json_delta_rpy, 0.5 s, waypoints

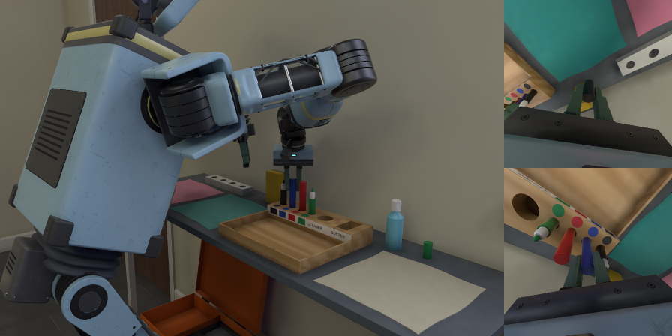R 469 -131 112, 13 12 -98, -71 71 -1, 19. L 488 107 151, 13 -13 -98, 71 71 0, 19. Base. Camera -399 -989 452, 62 75 -23, 77 -64 0

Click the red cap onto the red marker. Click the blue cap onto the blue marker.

{"right": {"position": {"x": -0.3, "y": -0.6, "z": 12.1}, "rotation": {"roll": -0.4, "pitch": 0.2, "yaw": 0.0}, "grip": 0.09}, "left": {"position": {"x": -0.1, "y": 0.0, "z": 0.2}, "rotation": {"roll": 0.1, "pitch": -0.1, "yaw": 0.1}, "grip": 0.09}}
